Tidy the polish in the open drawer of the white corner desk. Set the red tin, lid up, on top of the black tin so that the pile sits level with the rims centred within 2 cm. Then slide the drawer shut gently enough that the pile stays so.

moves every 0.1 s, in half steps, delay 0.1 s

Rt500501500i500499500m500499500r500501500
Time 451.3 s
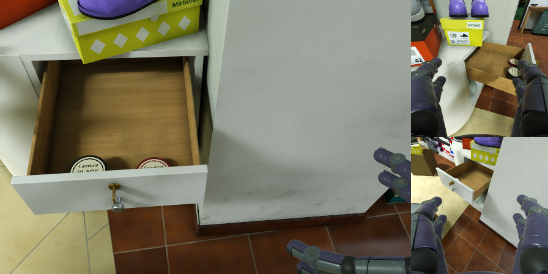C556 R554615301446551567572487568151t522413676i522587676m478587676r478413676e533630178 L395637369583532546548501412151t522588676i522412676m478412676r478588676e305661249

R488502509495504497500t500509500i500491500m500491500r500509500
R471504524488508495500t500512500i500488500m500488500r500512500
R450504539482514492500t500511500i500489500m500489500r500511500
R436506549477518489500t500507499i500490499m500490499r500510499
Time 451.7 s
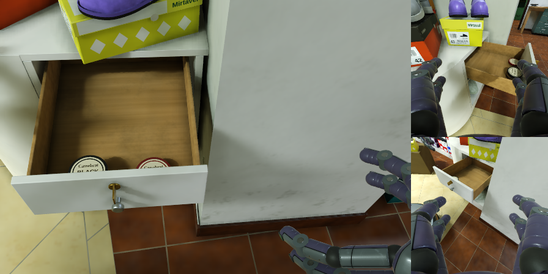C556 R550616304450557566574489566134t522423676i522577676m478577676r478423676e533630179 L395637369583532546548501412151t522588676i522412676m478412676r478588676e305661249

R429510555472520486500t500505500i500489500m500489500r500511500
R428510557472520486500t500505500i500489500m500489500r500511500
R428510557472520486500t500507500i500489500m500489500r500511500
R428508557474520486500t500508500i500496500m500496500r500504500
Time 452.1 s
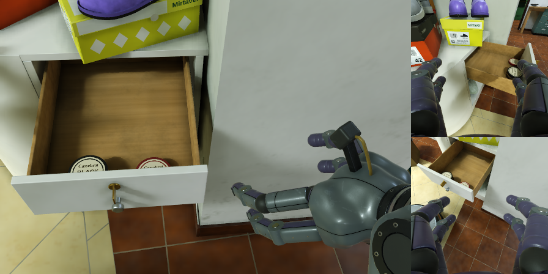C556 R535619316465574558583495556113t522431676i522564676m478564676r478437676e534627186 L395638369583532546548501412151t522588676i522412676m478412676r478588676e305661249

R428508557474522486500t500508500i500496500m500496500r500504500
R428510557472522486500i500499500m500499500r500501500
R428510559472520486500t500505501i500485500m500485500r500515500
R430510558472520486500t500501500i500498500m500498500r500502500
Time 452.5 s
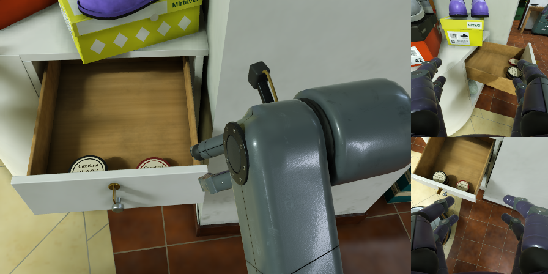C556 R519621328482588544590497543100t522440676i522559676m478559676r478441676e532622204 L395637369583532546548501412151t522588676i522412676m478412676r478588676e305661249

R433514554474520486500t500506500i500492500m500492500r500508500
R438516550474520486500t500502500i500505500m500505500r500495500e464458587
R443520545472520486500t500501500e467438576
R450524541472520486500e467426568
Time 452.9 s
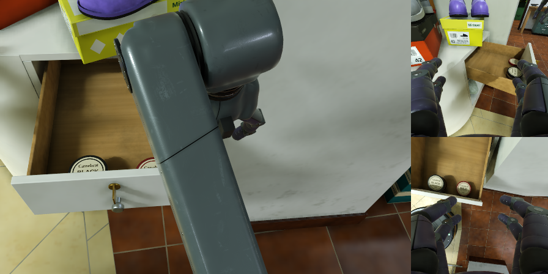C556 R506625340497597526596495529090t522444676i522553676m478553676r478447676e525614225 L395638369583532546548501412151t522588676i522412676m478412676r478588676e305661249

R452538541481514490500e467454551
R448558542493506496500e468492539
R452574539500502500500
R459584533
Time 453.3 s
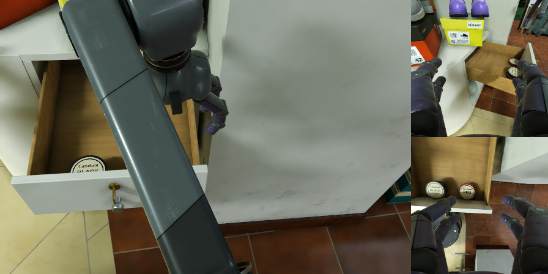C556 R495635348505599513597493521094t522443676i522556676m478556676r478444676e517604238 L395638369583532546548501412151t522588676i522412676m478412676r478588676e305661249

R465590527
R470592522
R478580518
R484564512
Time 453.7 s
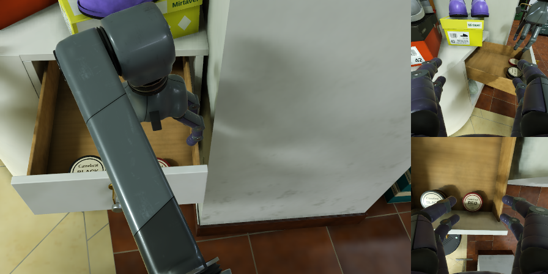C556 R488655354504599514598493521094t522443676i522556676m478556676r478444676e512611242 L395638369583532546548501412151t522588676i522412676m478412676r478588676e305661249

R489540507e496512501
hold
R500500500
hold
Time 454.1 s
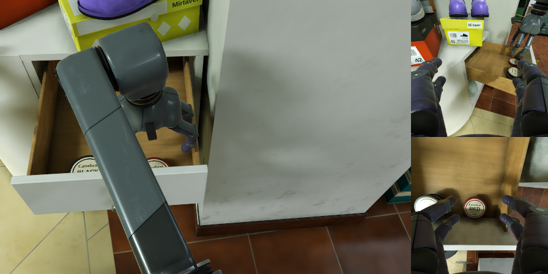C556 R486662356504599514597493521094t522443676i522556676m478556676r478444676e510615243 L395638369583532546548501412151t522588676i522412676m478412676r478588676e305661249

hold
R495512497498496500500
R486532493496492499500
R482548494493492498500
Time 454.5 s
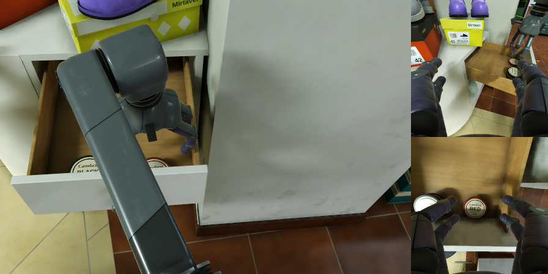C556 R485664355504599513597493523094t522443676i522556676m478556676r478444676e510615243 L395637369583532546548501412151t522588676i522412676m478412676r478588676e305661249

R484554496493492498500
R491552496496494499500
R497548497
R498542499
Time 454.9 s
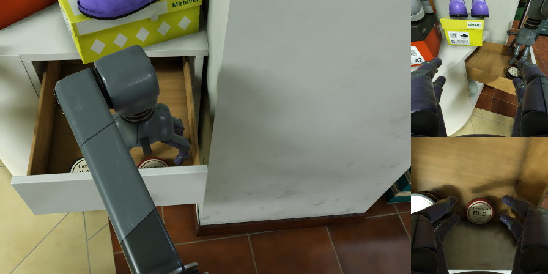C556 R482675354504599509596493528094t522443676i522556676m478556676r478444676e508619244 L395638369583532546548501412151t522588676i522412676m478412676r478588676e305661249

R498536500
R500524500
R501510498
hold
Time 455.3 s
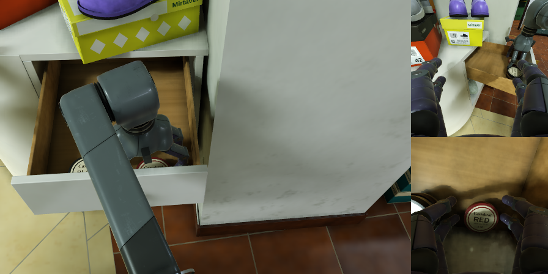C556 R482682354504599510596493528094t522443676i522556676m478556676r478444676e507622243 L395638369583532546548501412151t522588676i522412676m478412676r478588676e305661249

Rt500501500
Rt500509500i500491500m500491500r500509500
Rt500512500i500489500m500489500r500512500
Rt500511500i500488500m500488500r500512500
R500500500t500502499i500495499m500495499r500504499
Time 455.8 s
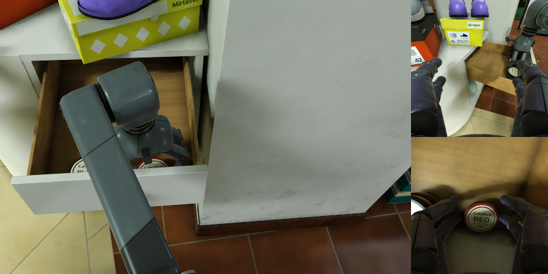C556 R482682354504599510596493528079t522451676i522550676m478550676r478450676e507623243 L395638369583532546548501412151t522588676i522412676m478412676r478588676e305661249

Rt500506498i500490498m500488498r500511498
Rt500511498i500483497m500480497r500520497
Rt500514498i500480497m500476496r500524496
Rt500496501i500506501m500497500r500504500
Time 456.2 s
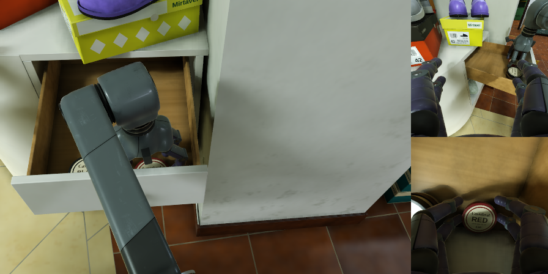C556 R482682354504599510596493528057t522461675i522537674m478546676r478454676e507623243 L395638369583532546548501412151t522588676i522412676m478412676r478588676e305661249

R500488500m500497500e504488501
R500470500i500514502m500496500r500505500
R500452500m500494500r500506500
R500440500m500493500r500507500
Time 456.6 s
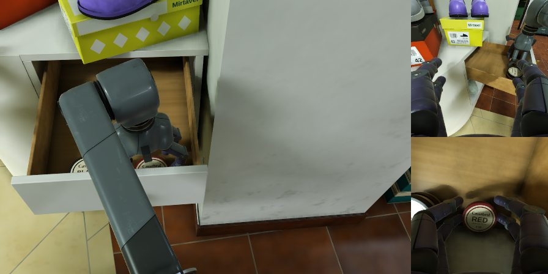C556 R482679354504599510596493528065t522457676i522541675m478547676r478453676e508621243 L395638369583532546548501412151t522588676i522412676m478412676r478588676e305661249

R500444500r500508500
R500456500m500492499
R500474500m500491499r500509499
Rm500490499
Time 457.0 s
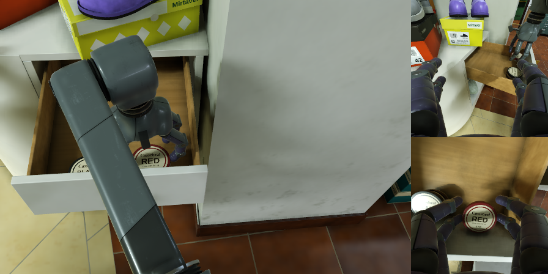C556 R482668354504599510596493528067t522457676i522543676m478547676r478453677e508617244 L395638369583532546548501412151t522588676i522412676m478412676r478588676e305661249

Rm500490499r500510499
Rm500489499r500511499
Rr500511498
R483498498m500488498r500512498
R455498495r500513498
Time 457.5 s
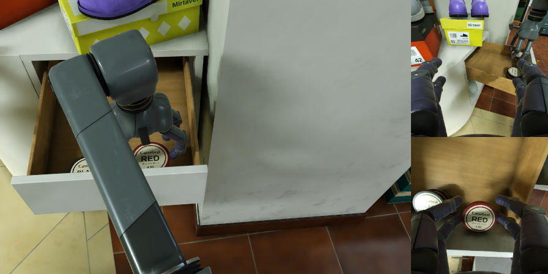C556 R482667354504599510596493528067t522457676i522543676m478546676r478454676e508616244 L395638369583532546548501412151t522588676i522412676m478412676r478588676e305661249

R430498493m500487498e485500514
R413496491m500486498r500514498
R407496490
R403498489m500485498
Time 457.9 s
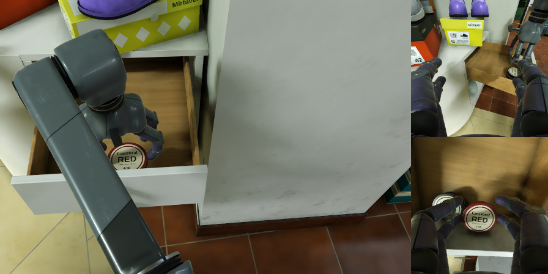C556 R468666353504599510596493528067t522457676i522543676m478546676r478454676e505617246 L395638369583532546548501412151t522588676i522412676m478412676r478588676e305661249

R422506492r500515497
R452522495m500484498r500516497
R477526498m500483498
R491518498t500498500i500502500m500485498r500515498
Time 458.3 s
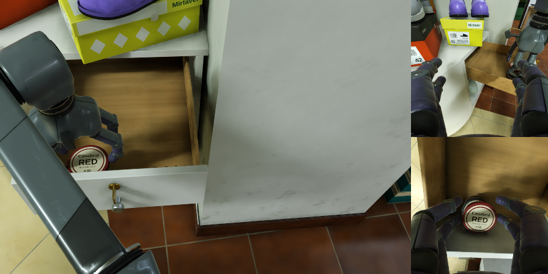C556 R452668351505599510596493528067t522457676i522543676m478546676r478454676e499619250 L394638369583532546548501412151t522588676i522412676m478412676r478588676e305661249

R500506498t500490500i500511500m500494499r500506499
R502502500t500487500i500513500m500499499r500501499
Rm500501500r500499500
Ri500505500m500502500r500497500
